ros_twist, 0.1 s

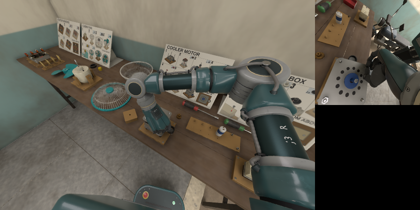R 369 53 117, 10 6 -99, -57 -81 -11, 0, tips 18 37 106, 21 57 108, 7 44 69, -10 40 61, -21 40 55. Base. Camera 128 14 554, 63 13 -76, 20 -98 0

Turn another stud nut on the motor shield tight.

twist: {linear: {x: 0.002, y: -0.003, z: 0.003}, angular: {x: 0.01, y: 0.02, z: -0.17}}
gripper: {position: 0.001}
thumb: {thumb_x: 0.000, thumb_y: 0.000, thumb_z: 0.000}
index: {index_x: 0.000, index_y: 0.000, index_z: 0.000}
middle: {middle_x: 0.000, middle_y: 0.000, middle_z: -0.010}
ring: {ring_x: 0.000, ring_y: 0.000, ring_z: -0.010}
little: {little_x: -0.005, little_y: -0.005, little_z: -0.011}
cmd_vel: {linear: {x: 0.000, y: 0.000}, angular: {z: 0.00}}
